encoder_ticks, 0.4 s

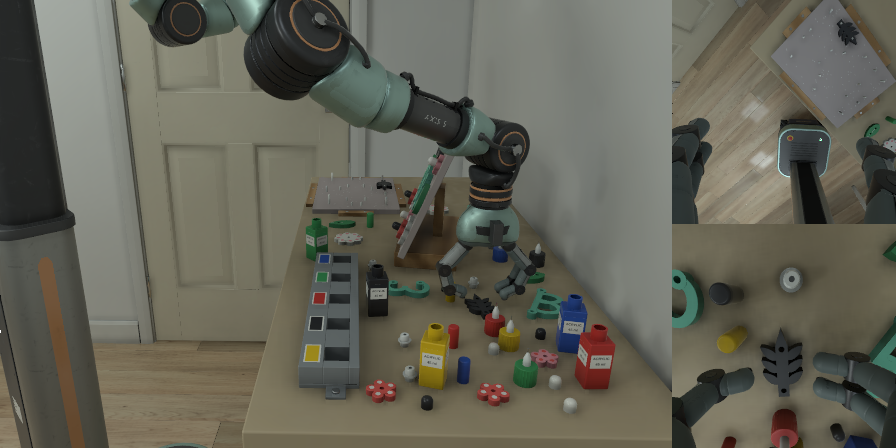R joints 3 32 62 35 -69 22, 387 -506 20, 0 0 -100, 79 -61 0, 46, tips 0 -32 130, 12 30 130, -12 31 131. L joints 35 -7 80 -6 -115 91, 579 188 287, 0 0 -100, 0 -100 0, 126, tips 0 75 145, 12 -74 147, -12 -74 147. Torso joints 930. Base. Camera -305 -961 420, 62 71 -33, 75 -66 0
2083,2417,2748,2444,1262,2295,46,0,-32,130,12,30,130,-12,31,131,2448,1969,2954,1976,742,3088,126,0,75,145,12,-74,147,-12,-74,147,930,0,0,2048

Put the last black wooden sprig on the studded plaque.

2085,2415,2739,2442,1270,2290,46,0,-32,130,12,30,130,-12,30,131,2448,1969,2954,1976,741,3088,126,0,75,145,12,-74,147,-12,-74,147,930,0,0,2048
